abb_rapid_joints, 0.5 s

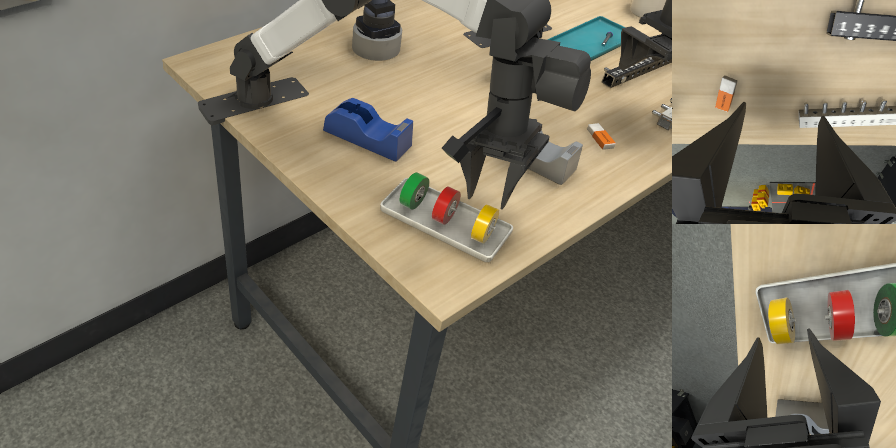R joints 24 46 50 75 94 -94, 537 -145 81, 16 0 -99, -87 -47 -14, 47. L joints 1 21 80 76 90 -2, 393 296 114, 3 -1 -100, 5 100 -1, 75. Camera 1058 -702 724, -62 37 -70, 48 88 4
T_ROB_R: MoveAbsJ [24.4,46.5,49.9,75.5,94.0,-93.8], vmax, fine, tool0;
T_ROB_R: g_MoveTo 47.0;
T_ROB_L: MoveAbsJ [0.7,21.4,80.4,76.3,89.5,-2.3], vmax, fine, tool0;
T_ROB_L: g_MoveTo 75.0;

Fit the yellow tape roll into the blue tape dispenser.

T_ROB_R: MoveAbsJ [24.4,45.9,56.3,69.8,94.0,-94.7], vmax, fine, tool0;
T_ROB_R: g_MoveTo 46.9;
